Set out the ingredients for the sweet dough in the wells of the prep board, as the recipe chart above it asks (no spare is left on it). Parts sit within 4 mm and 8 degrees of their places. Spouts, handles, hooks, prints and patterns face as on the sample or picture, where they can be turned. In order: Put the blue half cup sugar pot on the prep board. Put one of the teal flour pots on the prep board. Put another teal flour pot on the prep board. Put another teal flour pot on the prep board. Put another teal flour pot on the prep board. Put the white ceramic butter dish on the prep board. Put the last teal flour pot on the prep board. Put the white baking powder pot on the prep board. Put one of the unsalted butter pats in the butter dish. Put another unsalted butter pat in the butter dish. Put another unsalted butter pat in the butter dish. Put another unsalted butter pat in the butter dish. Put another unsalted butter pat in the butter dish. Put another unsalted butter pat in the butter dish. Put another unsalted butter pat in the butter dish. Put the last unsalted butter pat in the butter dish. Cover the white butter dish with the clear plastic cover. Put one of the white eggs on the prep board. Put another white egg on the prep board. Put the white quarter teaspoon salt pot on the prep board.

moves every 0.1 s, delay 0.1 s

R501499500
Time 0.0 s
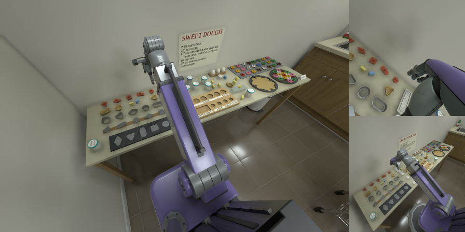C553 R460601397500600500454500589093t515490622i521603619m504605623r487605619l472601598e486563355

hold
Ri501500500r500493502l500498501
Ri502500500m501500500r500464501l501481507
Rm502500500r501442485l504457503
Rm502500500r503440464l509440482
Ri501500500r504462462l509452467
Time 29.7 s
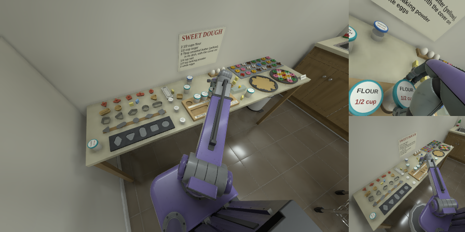C553 R572656435500600500509500600049t515513622i524578623m507578623r492530572l482531564e565608383

R500513499t500510499i499494500r500499496l501500496
R500511500t500508499i500495500m500495499r500499496l501500496
R500507500t500506499i500496500m500496499r500500496l501500498
Rt500504499l501500500
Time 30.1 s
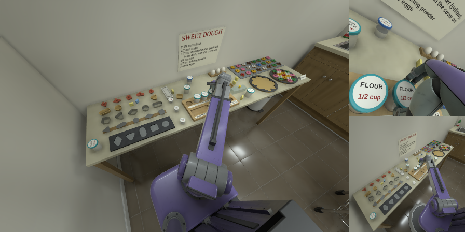C553 R573662434500600500506500600049t515513622i524577623m506577623r492529568l483531560e566613383

Rt500503499i500497499m500497499r499501500l501500503
Rt500502500i500497500m500497500r499501503l500500505
Rt500501500r499501504l500500506
Rt500502500i500498500m500498500r500500502l500500502
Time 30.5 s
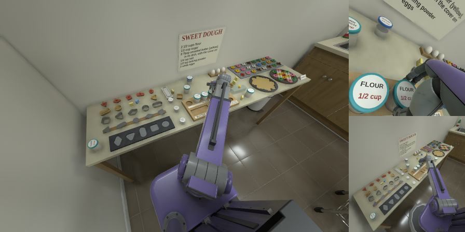C553 R573662435500600500507500600050t515513622i524578623m506577623r492530569l483531561e566613383

R500500499500501500500t500501500i500499500m500499500r500500498l501500499
Rt500501500i500500499m500501500l501500498
R500500499500501500500t500500499i500501500l501500498
Rt500499500i500501500m500501500r500500498
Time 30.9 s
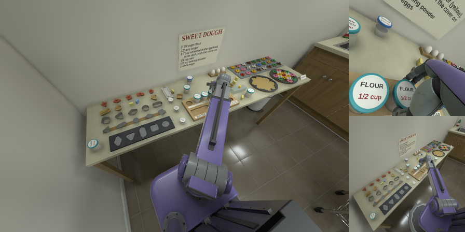C553 R573662434500600500508500600051t515512623i524578623m506579623r492530569l483531561e565613383

Ri500501500m500501500l500500499
R500498500t500497500i500503500m500503500
R503492500t500494500i500508500m500508500r500500502l500500502
R508484500t500492500i499508500m500510500r500500503
R523479501500502500500t500491500i499511499m500512500l501500506
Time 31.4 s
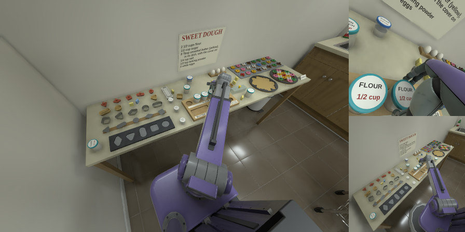C553 R573661434500600500508500600062t515507622i525584623m506584623r492530569l482531561e566612383

R537479503500506500500t500490499i499511498m500511499r500501503l500502508
R550483504500510500500t501490500i500511498m500511500r500501503
R557488504500513500500t501494500m500507500r499501503l500501505
R560493504500516500500t500498500r499501503l500501502
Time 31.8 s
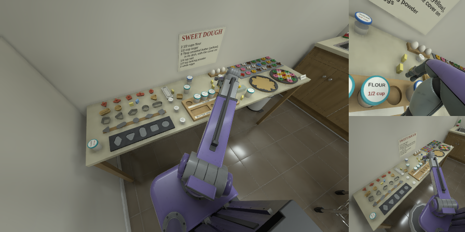C553 R589653436500600500517500599088t515495622i524598621m506598623r492531574l482532568e575606385

R560496504500517500500r499501503l500501502
R559497505500517499500r500500502
R560498505500518499500
R561498504500518499500l501500501
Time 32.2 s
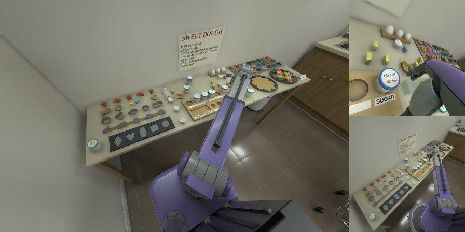C553 R612652438499600499539501592091t515494622i524599620m506600623r491532577l481533570e591604389

R560498504501518499500
R559498504500517499500
R559498505500516499500
R557498505500514499500
